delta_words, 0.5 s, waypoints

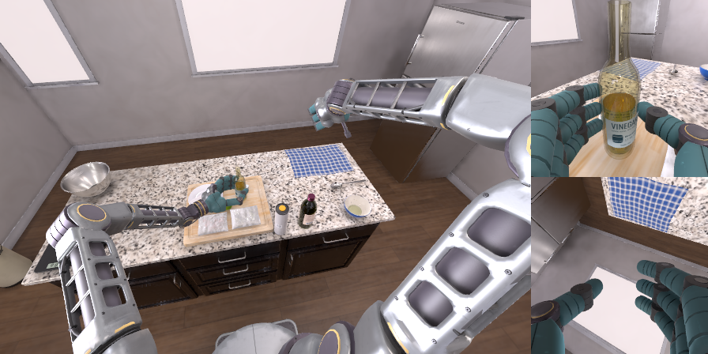R 297 480 859, 21 58 79, -89 44 -9, 60, tips 0 -45 232, 37 43 234, 0 43 234, -37 43 234. L -151 924 800, 70 18 69, 71 0 -71, 60, tips 0 44 232, 37 -42 234, 0 -44 234, -37 -43 235. Camera 1973, 0 72 69, 100 0 0

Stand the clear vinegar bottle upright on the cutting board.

R right 0 open 1t500500500i500501500m500500500r500500500 L left 2 down 4 near 1 tipaway 0 open 6t500504500i500496500m500496500r500496500
